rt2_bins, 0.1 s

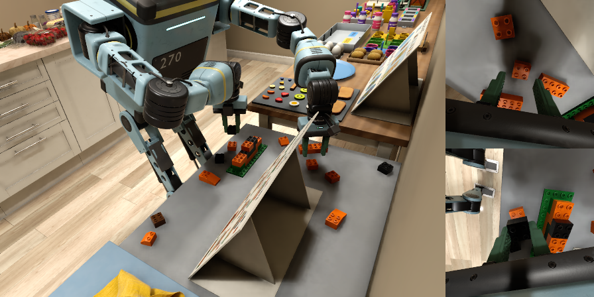R 316 -1 86, 1 1 -100, 88 47 1, 31. L 597 65 60, -1 0 -100, -75 -66 1, 48. Base. Camera 905 -692 652, -55 60 -58, 77 64 -8

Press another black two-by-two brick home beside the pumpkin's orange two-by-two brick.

0 144 118 135 128 128 112 254 128 128 128 128 128 128 145 128 128 128
